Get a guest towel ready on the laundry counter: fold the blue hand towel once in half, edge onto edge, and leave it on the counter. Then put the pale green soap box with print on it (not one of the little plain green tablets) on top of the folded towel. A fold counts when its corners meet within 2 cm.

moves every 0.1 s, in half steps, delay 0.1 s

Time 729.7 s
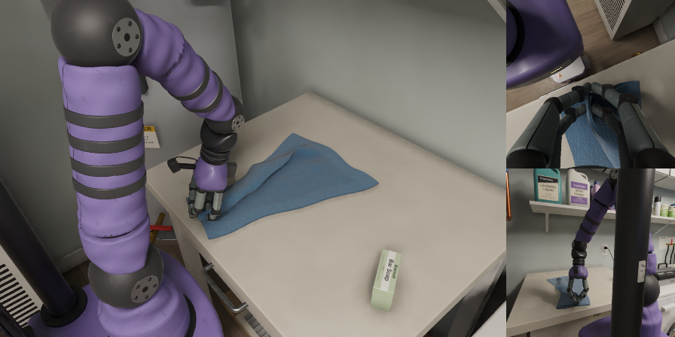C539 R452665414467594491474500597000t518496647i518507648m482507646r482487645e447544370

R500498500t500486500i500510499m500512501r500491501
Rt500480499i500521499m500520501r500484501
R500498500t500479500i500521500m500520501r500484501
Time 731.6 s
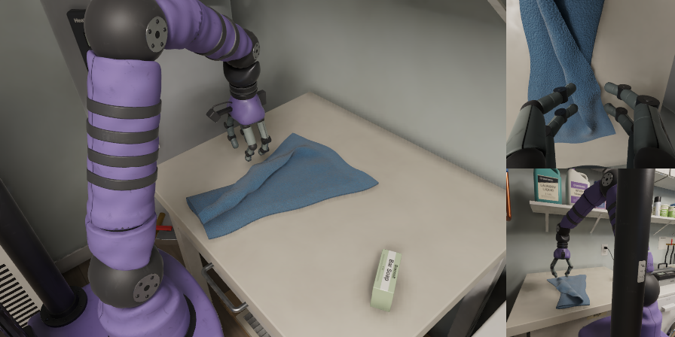C539 R482648451498600506443494582041t518471647i518529646m482529646r482471646e454548379

R564500580514478477500
R564502580516478477500
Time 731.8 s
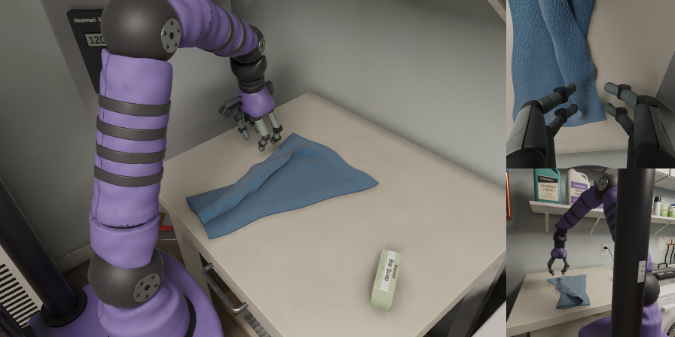C539 R489648461505599512436494576041t518471647i518529646m482529646r482471646e457550384

R563504578516478477500
R563508576514478477500e520526542
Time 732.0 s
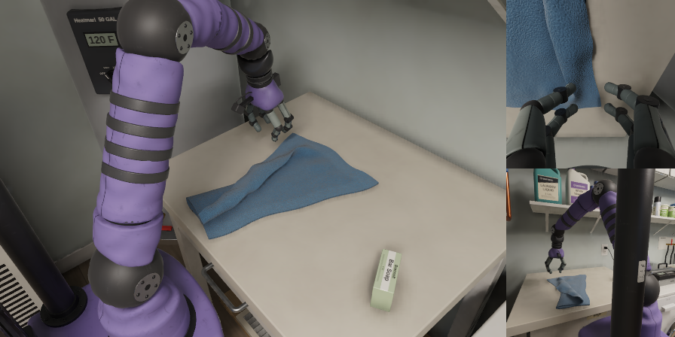C539 R496648470512598518429496570041t518471647i518529646m482529646r482471646e460553388

R555520570512482482500
R546532560509488487500
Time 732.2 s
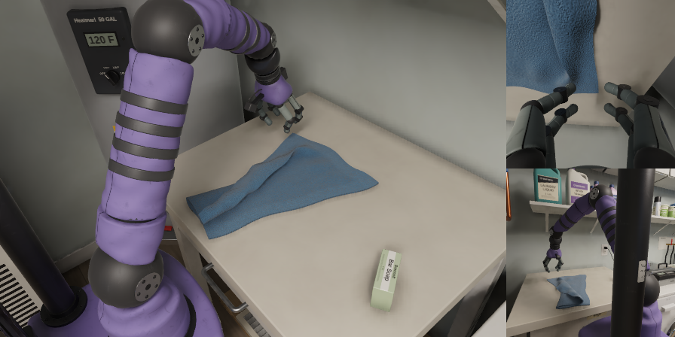C539 R503649479518595525423498564041t518471647i518529646m482529646r482471646e462556393

R535536542
R520532526
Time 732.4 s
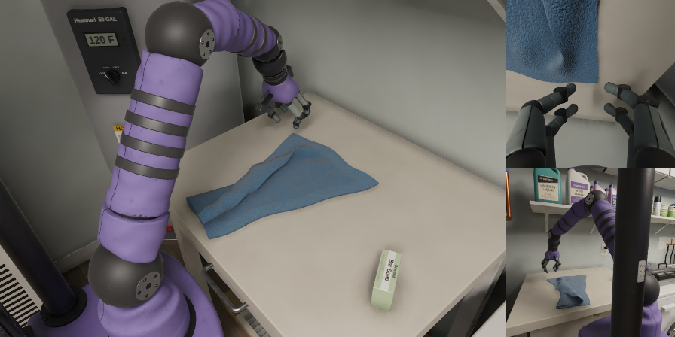C539 R508653486521593529420500560041t518471647i518529646m482529646r482471646e465560398

R510518512502500499500
hold
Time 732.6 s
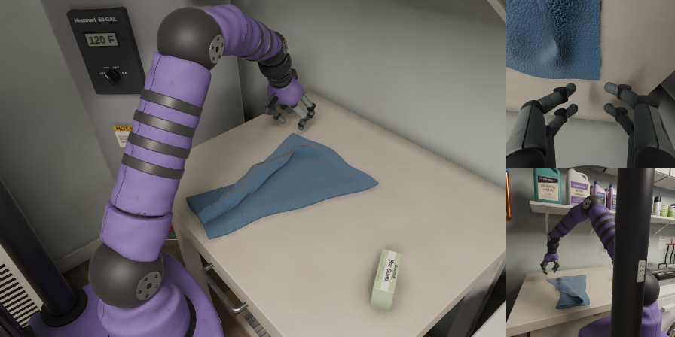C539 R511656489522593529420500560041t518471647i518529646m482529646r482471646e468563401

hold
hold
